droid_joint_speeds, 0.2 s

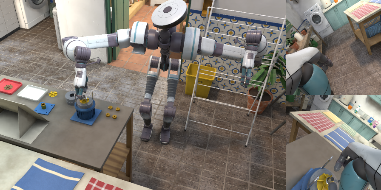R joints 100 75 -45 115 71 -80 35, 707 -419 170, 0 0 -100, 100 1 0, 19, tips 24 30 133, 26 84 135, 9 54 90. L joints -8 69 89 132 93 -98 21, 416 527 258, 0 0 -100, -100 0 0, 119, tips 21 14 152, 30 -130 154, 6 -130 154. Torso joints 290. Base. Camera 1956 128 1253, -77 -11 -63, -17 98 4

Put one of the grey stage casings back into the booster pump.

[0.34, -0.12, 0.06, -0.14, 0.16, -0.36, -0.10, 0.73, -0.010, -0.031, 0.035, -0.005, 0.038, 0.020, 0.000, 0.001, 0.006, -0.01, -0.02, -0.03, 0.02, -0.02, 0.02, 0.00, 0.00, 0.000, 0.000, 0.000, 0.000, 0.000, 0.000, 0.000, 0.000, 0.000, 0.015, 0.000, 0.000, 0.00]
